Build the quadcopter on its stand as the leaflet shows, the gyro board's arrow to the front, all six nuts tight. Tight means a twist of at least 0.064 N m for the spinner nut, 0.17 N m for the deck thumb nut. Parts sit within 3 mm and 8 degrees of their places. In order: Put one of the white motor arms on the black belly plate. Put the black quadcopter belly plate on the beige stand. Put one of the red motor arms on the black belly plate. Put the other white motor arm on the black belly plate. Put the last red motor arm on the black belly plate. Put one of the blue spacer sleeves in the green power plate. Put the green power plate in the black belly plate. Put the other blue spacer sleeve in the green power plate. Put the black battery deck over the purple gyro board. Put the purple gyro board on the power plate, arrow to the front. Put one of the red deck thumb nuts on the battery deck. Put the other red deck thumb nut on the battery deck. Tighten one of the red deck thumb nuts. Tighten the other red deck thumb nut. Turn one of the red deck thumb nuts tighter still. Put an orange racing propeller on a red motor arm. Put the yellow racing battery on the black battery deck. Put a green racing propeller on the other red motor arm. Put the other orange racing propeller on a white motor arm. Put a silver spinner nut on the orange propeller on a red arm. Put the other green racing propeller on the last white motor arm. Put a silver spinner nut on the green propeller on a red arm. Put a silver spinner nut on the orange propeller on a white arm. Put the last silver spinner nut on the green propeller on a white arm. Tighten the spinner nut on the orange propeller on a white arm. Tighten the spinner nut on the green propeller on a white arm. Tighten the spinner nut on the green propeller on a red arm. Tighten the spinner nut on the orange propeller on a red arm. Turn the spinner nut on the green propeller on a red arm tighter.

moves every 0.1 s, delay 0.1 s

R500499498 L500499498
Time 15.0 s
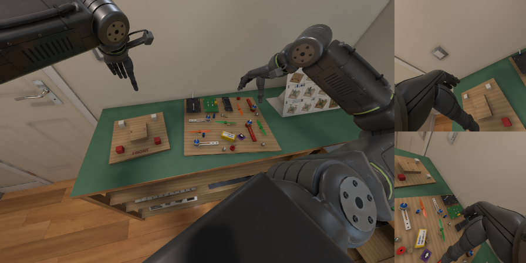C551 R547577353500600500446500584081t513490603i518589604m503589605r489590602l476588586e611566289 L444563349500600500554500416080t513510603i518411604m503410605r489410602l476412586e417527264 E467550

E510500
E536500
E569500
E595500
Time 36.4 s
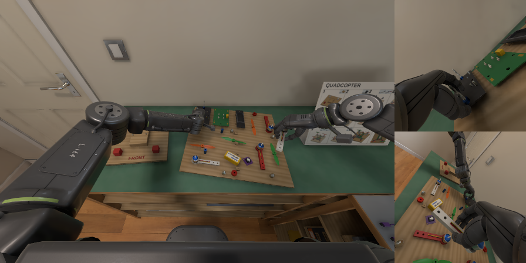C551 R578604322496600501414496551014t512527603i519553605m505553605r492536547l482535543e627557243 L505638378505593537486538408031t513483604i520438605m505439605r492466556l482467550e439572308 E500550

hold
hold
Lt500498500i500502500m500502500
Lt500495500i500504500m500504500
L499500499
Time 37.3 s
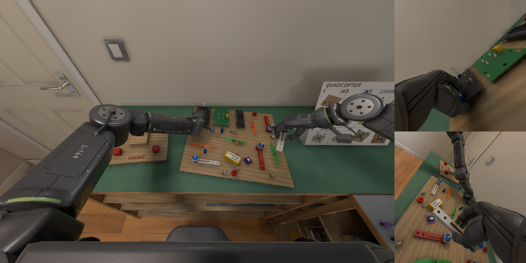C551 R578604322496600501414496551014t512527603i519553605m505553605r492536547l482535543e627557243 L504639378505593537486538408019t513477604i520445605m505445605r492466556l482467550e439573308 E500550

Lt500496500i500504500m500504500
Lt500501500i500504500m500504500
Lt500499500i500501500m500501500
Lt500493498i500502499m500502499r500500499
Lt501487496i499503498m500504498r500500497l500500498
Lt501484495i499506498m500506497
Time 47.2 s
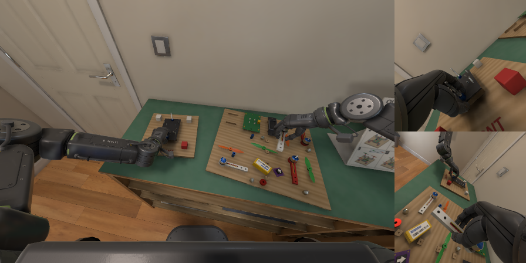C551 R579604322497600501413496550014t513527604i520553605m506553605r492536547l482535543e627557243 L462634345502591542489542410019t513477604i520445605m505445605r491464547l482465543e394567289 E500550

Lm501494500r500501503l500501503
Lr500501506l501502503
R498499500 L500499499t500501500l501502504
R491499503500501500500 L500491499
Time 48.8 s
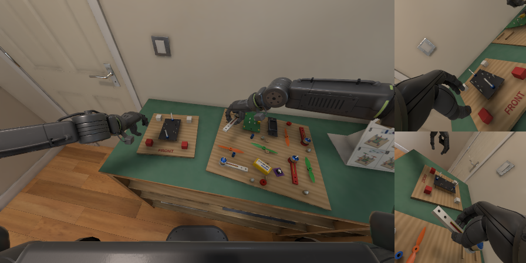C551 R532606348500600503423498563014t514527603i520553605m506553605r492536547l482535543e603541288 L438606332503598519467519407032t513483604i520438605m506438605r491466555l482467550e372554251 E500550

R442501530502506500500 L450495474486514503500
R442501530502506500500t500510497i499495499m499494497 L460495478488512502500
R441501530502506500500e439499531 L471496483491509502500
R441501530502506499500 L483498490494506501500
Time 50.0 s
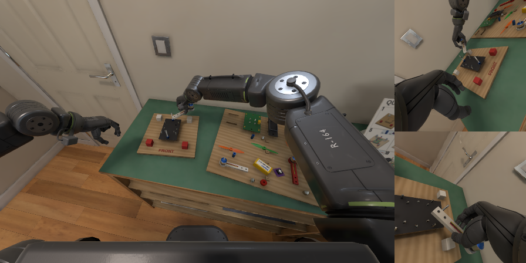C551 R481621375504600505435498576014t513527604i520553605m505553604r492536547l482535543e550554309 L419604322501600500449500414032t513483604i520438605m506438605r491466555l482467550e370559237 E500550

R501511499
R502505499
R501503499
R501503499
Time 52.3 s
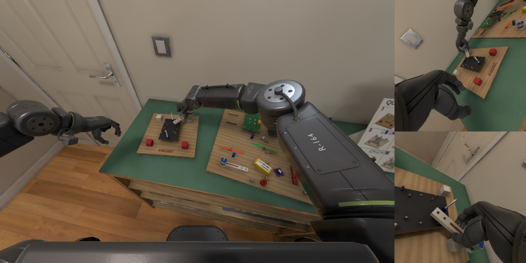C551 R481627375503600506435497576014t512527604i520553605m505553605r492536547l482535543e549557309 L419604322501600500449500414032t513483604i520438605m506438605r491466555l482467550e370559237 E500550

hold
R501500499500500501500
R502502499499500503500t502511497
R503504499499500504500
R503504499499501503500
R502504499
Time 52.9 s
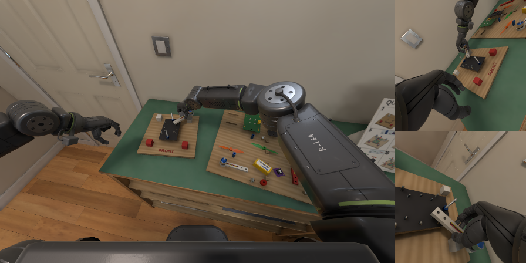C551 R482628375500600505435496576014t513527604i520553605m505553605r492536547l482535543e550559309 L419604322501600500449500414032t513483604i520438605m506438605r491466555l482467550e370559237 E500550

R501502499500503501500
R500501498500505500500
R500500498500506500500e498502499
R501499498500505500500
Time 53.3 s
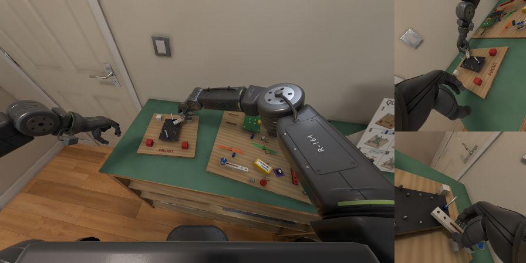C551 R482629375500600505438496579014t513527604i520553605m505553605r492536547l482535543e549559309 L419604322501600500449500414032t513483604i520438605m506438605r491466555l482467550e370559237 E500550

R501499499500501500500 L502499499
R502500499501496500500
R501500499501493500500
R501500499500493500500
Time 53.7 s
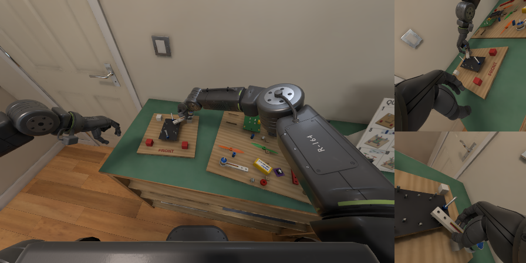C551 R482629375500600505438496579014t513527604i520553605m505553605r492536547l482535543e550560309 L419604322501600500449500414032t513483604i520438605m506438605r491466555l482467550e370559238 E500550

R501501499500497500500
R501503498500502500500
R501504498
R501504498
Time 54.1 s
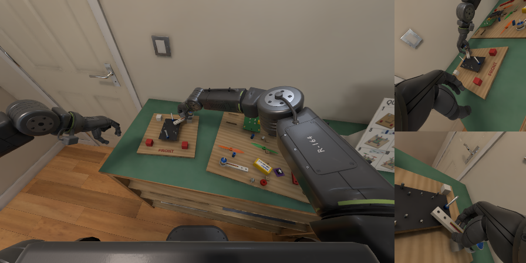C551 R482630375500600505436496577014t513527604i520553605m505553605r492536547l482535543e550561309 L419604322501600500449500414032t513483604i520438605m506438605r491466555l482467550e370559237 E500550

R501505498500501500500
R501505498
R501504499
R501504499
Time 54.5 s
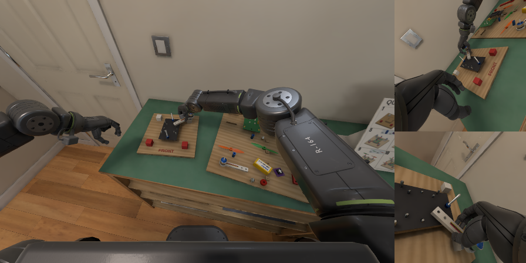C551 R482632375500600505437496578014t513527604i520553605m505553605r492536547l482535543e550562309 L419604322501600500449500414032t513483604i520438605m506438605r491466555l482467550e370559238 E500550

hold
hold
hold
R501500499500499500500
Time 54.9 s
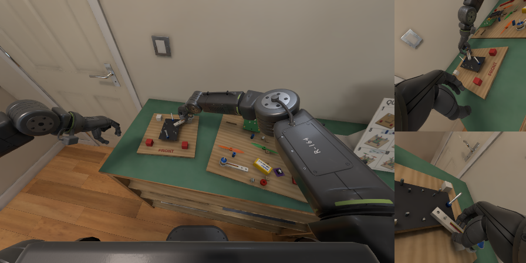C551 R482633375500600505438496578014t513527604i520553605m505553605r492536547l482535543e549563309 L419604322501600500449500414032t513483604i520438605m506438605r491466555l482467550e370559238 E500550

R501500499500498500500t501508498i499496499m500496499
Rt500503500i500499500m500499500
Rt500499500i500501500m500501500
Rt500499500i500501500m500501500
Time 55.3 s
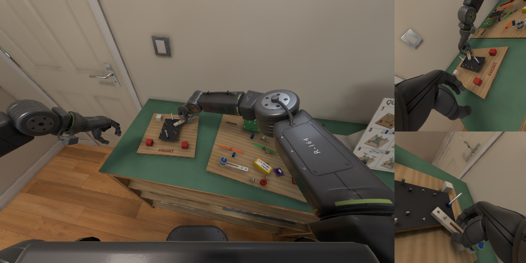C551 R481633375500600505436496577015t513526604i520554605m506554605r492536547l482535543e549563309 L419604322501600500449500414032t513483604i520438605m506438605r491466555l482467550e370559238 E500550

Rt500498500i500502500m500502500
Rt500498500i500503500m500503500
Rt500497500i500503500m500504500
Ri500503500
Ri500503500m500501500
hold
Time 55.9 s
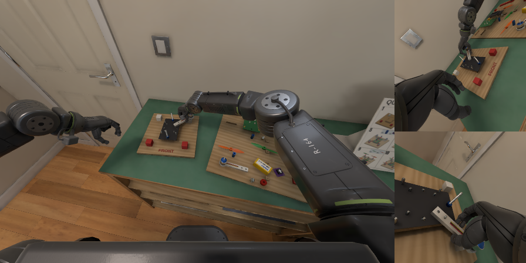C551 R482633375500600505436496577024t512522604i520558605m506558605r492536547l482535543e549563309 L419604322501600500449500414032t513483604i520438605m506438605r491466555l482467550e370559238 E500550

R500498499t500499500r500500501l500500501
R501491499t500498500m500501500r500498505l501498504
R501482498
R501469498r500499503l501497503
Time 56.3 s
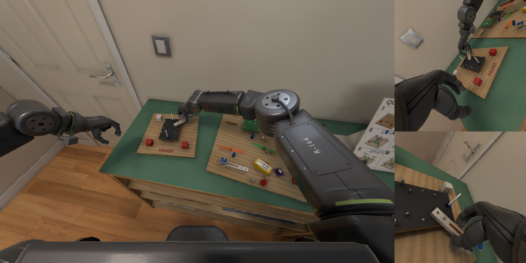C551 R481631375500600505436496577026t512520604i520559605m506559605r492534550l482534546e550562309 L419604322501600500449500414032t513483604i520438605m506438605r491466555l482467550e370559237 E500550

R501459498r500499503l500499502
R501452498l500499502
R501450499r500500502e506473498
R501457499r500500502l500500501e503476498
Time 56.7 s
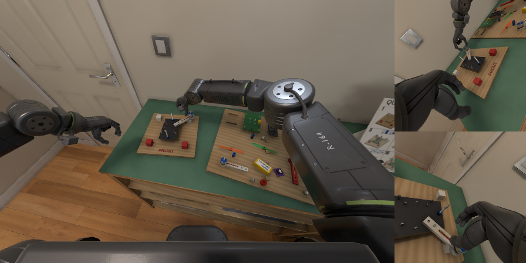C551 R481616375500600505436496577026t512520604i520559605m506559605r492533553l482532548e553554309 L419604322501600500449500414032t513483604i520438605m506438605r491466555l482467550e370559238 E500550

R501468498l500500501
R501482498
Rr500501501
Rl500501501
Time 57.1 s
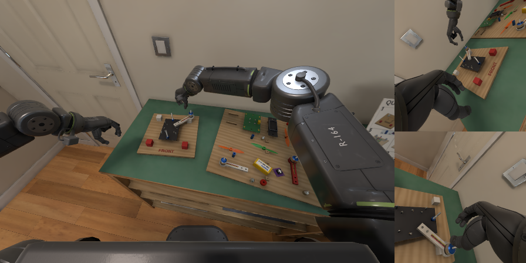C551 R481608375500600505436496577026t512520604i520559605m506559605r492533555l482532549e554549309 L419604322501600500449500414032t513483604i520438605m506438605r491466555l482467550e370559238 E500550

hold
R501499499
B499500499
B495501489
B487502472
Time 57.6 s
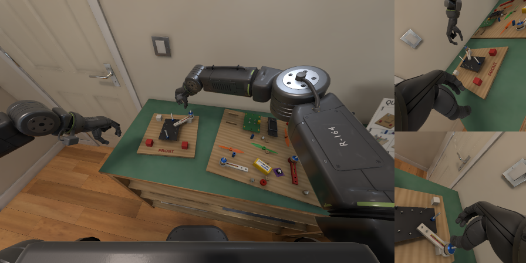C551 R481608375500600505436497577026t512520604i520559605m506559605r492534555l482533550e553549309 L420605322501600500449500414032t513483604i520438605m506438605r491466555l482467550e370559236 E500550

B480503456
B477504450
B479504453
B484502466
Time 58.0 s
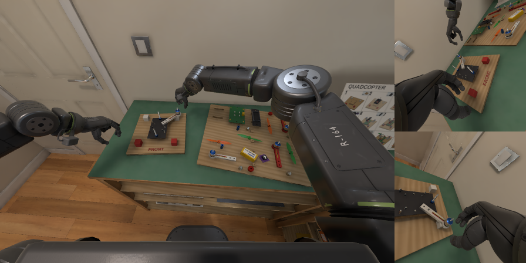C550 R481607375500600505436496577026t512520604i520559605m506559605r492534555l482533550e553549309 L419604322501600500449500414032t513483604i520438605m506438605r491466555l482467550e369559238 E500550

B493501484
hold
hold
hold
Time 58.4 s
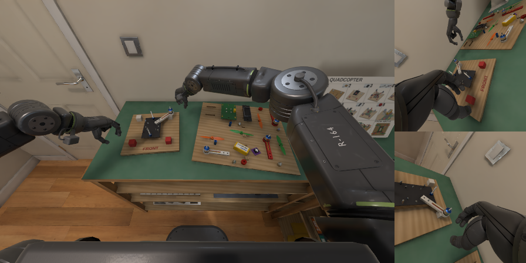C551 R481608375500600505436497577026t512520604i520559605m506559605r492534555l482533550e553550308 L419605322501600499449500414032t513483604i520438605m506438605r491466555l482467550e370559238 E500550

hold
hold
L501499498
hold
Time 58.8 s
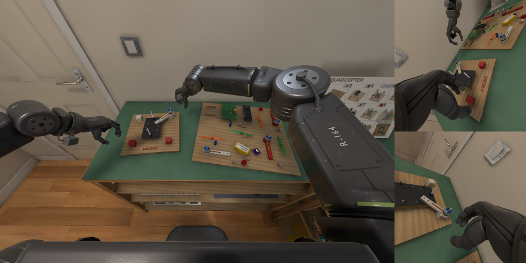C551 R481608375500600505436496577026t512520604i520559605m506559605r492534555l482533550e553549309 L419604322501600500449500414032t513483604i520438605m506438605r491466555l482467550e370559238 E500550

hold
hold
hold
R511499494500498500500t500498500i500502500m500502500
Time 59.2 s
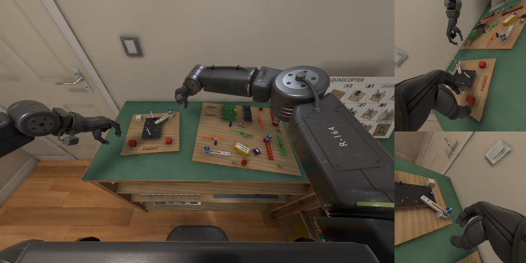C551 R481608375500600505436496577026t512520604i520559605m506559605r492534555l482533550e553549309 L419604322501600500449500414032t513483604i520438605m506438605r491466555l482467550e370559237 E500550

R522499491500496500500
R538499485500493500500
R551499481499490500500
R560499477499488501500e562500486
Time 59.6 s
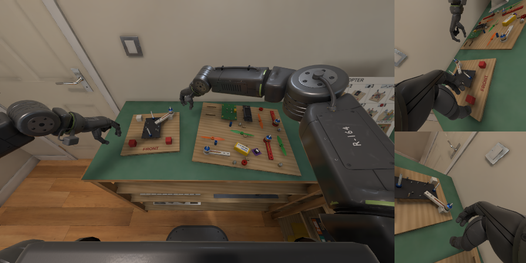C551 R495608370500600505430496571030t512518604i520561605m506561605r492534555l482533550e566548307 L420604322501600500449500414032t513483604i520438605m506438605r491466555l482467550e370559237 E500550

R564499475499488501500e564503481
R564499474499487500500e561505477
R564500474499487500500e557508474
R564500475499487500500e553509471
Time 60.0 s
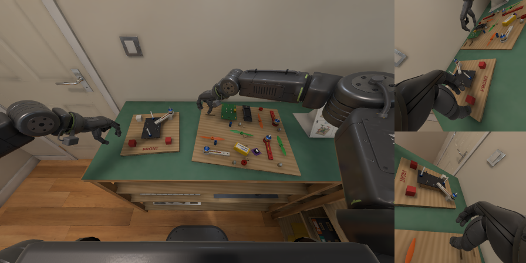C551 R516608362498600505420496559030t512518604i520561605m506561605r492534555l482533550e588549300 L419604322501600500449500414032t513483604i520438605m506438605r491466555l482467550e370559237 E500550

R565500475498487500500
R565500475498487500500
R565500475498487500500
R565500475499487500500
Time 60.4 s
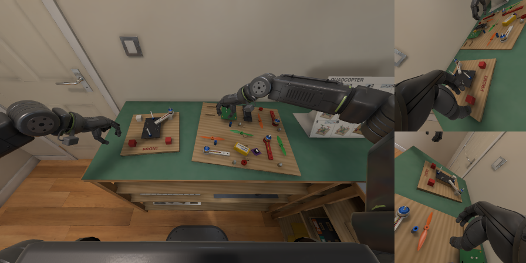C551 R538608354498600504412496547030t512518604i520561605m506561605r492534555l482533550e605553288 L419604322501600500449500414032t513483604i520438605m506438605r491466555l482467550e370559238 E500550

R565500475499487500500e533509463
R565500475499487500500
R565499475498487500500
R565499475498487500500
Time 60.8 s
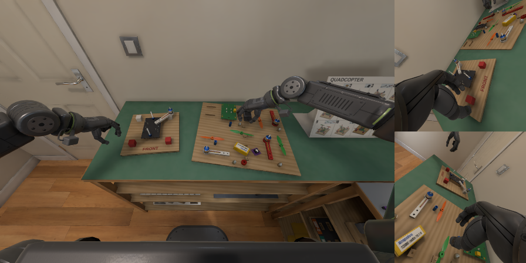C551 R558608347497600503406496535030t512518604i520561605m506561605r492534555l482533550e616557275 L419604322501600500449500414032t513483604i520438605m506438605r491466555l482467550e369559238 E500550

R564501475499487500500
R562508476499488500500
R557519478499489500500
R544535483499491500500e505508489
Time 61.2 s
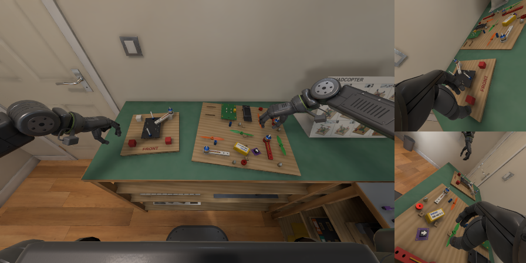C551 R579610339496600502402496521030t512518604i520561605m506561605r492534555l482533550e621559265 L419604322501600500449500414032t513483604i520438605m506438605r491466555l482467550e369559238 E500550

R530546488499494500500e500511500
R516545493e498510504
R507536496
R502521498
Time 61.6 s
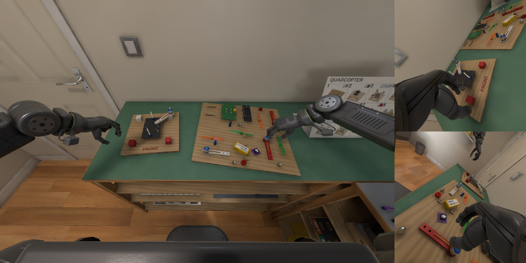C551 R587625336496600500401496516030t512518604i520561605m506561605r492534555l482533550e621563264 L419604322501600500449500414032t513483604i520438605m506438605r491466555l482467550e369559238 E500550

hold
hold
hold
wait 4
R499499499
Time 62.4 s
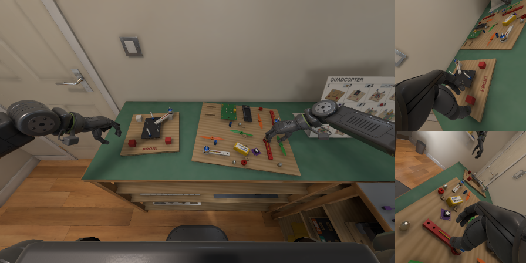C551 R587628336496600501401496516030t512518604i520561605m506561605r492534555l482533550e621563265 L419604322501600500449500414032t513483604i520438605m506438605r491466555l482467550e369559238 E500550

hold
hold
R499500500
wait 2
R500499499
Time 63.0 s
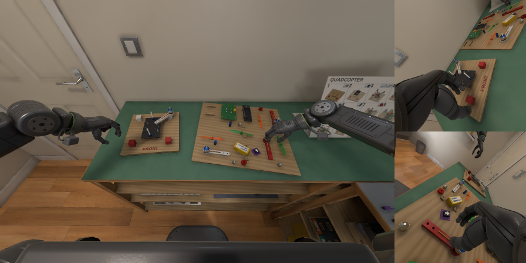C551 R586628336496600501401496516030t512518604i520561605m506561605r492534555l482533550e621564265 L419604322501600500449500414032t513483604i520438605m506438605r491466555l482467550e369559238 E500550

R500500498
R500507498500499500500
R499516499
R499522500
R499524499
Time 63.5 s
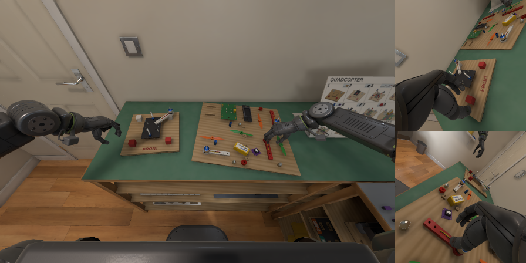C551 R586632336496600500401496515030t512518604i520561605m506561605r492534555l482533550e620565266 L419604322501600500449500414032t513483604i520438605m506438605r491466555l482467550e369559238 E500550

R500522499
R500519498500500499500
R500516499
R500514499
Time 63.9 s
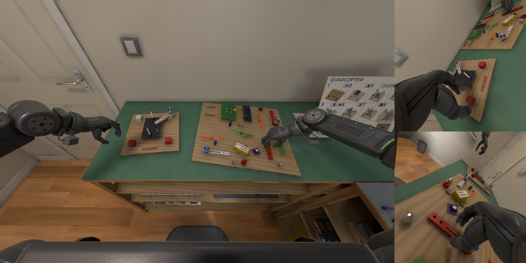C551 R586640336497600500401497515030t512518604i520561605m506561605r492534555l482533550e619568268 L419604322501600500449500414032t513483604i520438605m506438605r491466555l482467550e369559238 E500550

R500510499
hold
hold
R500500499t500503500i500498500m500498500
